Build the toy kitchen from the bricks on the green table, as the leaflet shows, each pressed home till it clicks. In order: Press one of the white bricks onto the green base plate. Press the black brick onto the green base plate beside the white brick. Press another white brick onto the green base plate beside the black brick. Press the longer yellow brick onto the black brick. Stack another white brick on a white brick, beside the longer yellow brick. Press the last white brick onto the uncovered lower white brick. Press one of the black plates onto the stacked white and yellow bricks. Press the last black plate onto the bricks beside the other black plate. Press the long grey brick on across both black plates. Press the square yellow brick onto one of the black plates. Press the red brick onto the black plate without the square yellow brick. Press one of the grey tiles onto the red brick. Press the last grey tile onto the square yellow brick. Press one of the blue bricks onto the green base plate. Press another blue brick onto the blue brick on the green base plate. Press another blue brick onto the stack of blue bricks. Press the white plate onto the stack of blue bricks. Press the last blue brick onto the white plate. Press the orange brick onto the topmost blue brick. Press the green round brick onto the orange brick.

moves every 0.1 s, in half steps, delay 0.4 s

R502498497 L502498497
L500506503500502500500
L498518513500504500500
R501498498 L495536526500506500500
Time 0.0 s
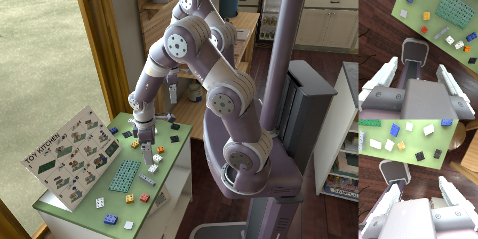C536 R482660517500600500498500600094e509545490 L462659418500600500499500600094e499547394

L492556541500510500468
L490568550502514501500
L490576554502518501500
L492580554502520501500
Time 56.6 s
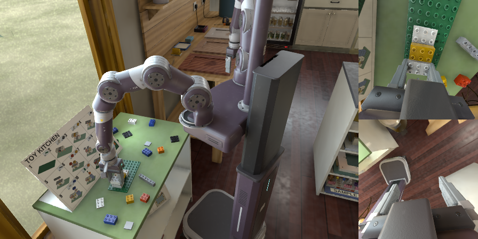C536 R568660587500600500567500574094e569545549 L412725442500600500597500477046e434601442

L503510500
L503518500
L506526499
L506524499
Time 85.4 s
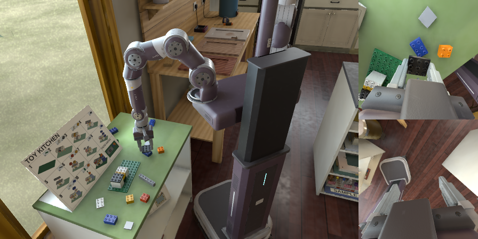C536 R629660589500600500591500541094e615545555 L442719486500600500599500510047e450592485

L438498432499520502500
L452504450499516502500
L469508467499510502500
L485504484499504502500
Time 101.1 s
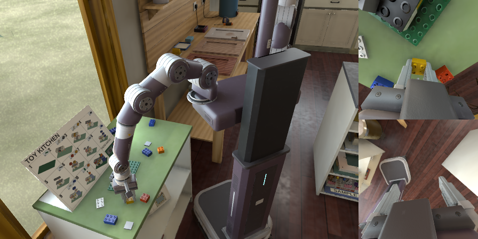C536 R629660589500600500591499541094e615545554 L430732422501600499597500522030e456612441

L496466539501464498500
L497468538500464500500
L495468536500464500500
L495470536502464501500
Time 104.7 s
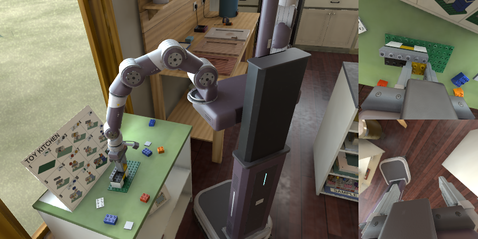C536 R629660589500600500591499541094e615545554 L418720458500600501523499597030e448600465

hold
L500498500
L500488500
L500472500
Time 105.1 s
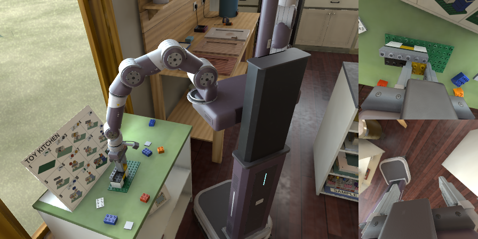C536 R629660589500600500591499541094e615545554 L418720458500600501523499597041e448600465

L504466498
L509474494500502500500
L521482478500504500500
L539488457498508499500
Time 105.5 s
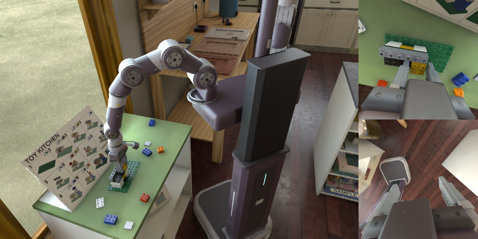C536 R629660589500600500591499541094e615545554 L418719458500600501523499597041e448598465

L553500442500512500505
L560518432500514500500
L563530425500514500500
L562534424498516499500
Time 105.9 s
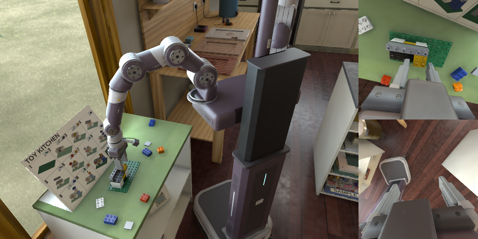C536 R629660589500600500591499541094e615545554 L421713454500600500525500597041e451593462

L560532425498516499500
L558528428498514499500
L550522440498510499500
L534518458
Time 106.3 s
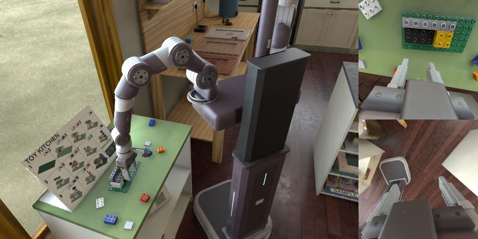C536 R629660589500600500591500541094e615545554 L434718439500600501535499594046e457596449

L519512477
L507504490
L501500498499500502500
hold
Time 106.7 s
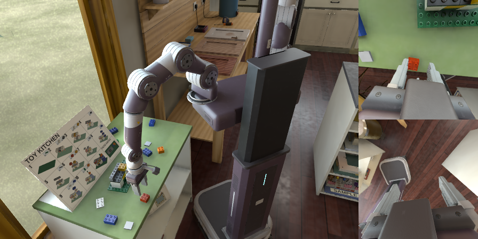C536 R629660589500600500591500541094e615545554 L445724424500600501543499590046e463601439

hold
hold
L500512500
L500524500498502499500
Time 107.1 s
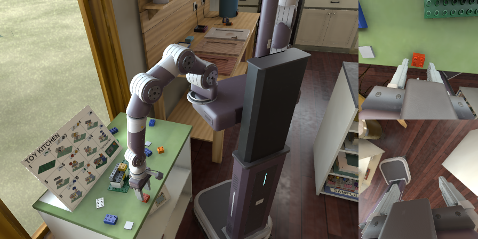C536 R629660589500600500591499541094e615545554 L447725422500600500544500590046e464602438

L500524500
L502520501
L502516501
L500512500
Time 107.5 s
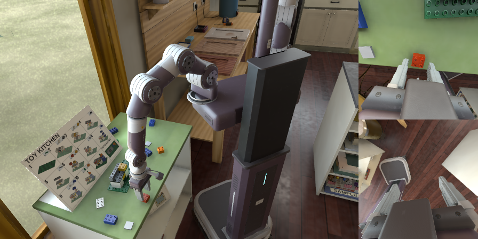C536 R629660589500600500591500541094e615545554 L447727422500600500544500590046e464604437

L500508500
hold
hold
L499498502500500500460
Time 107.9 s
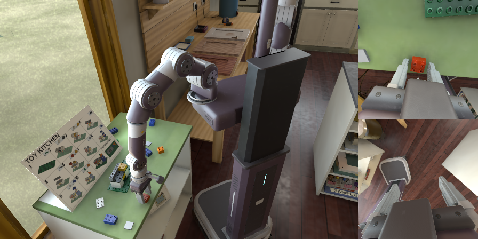C536 R629660589500600500591499541094e615545554 L447732422501600500544500590046e463608437

L499500502500500500460
L502500501500500500469
hold
L502498501
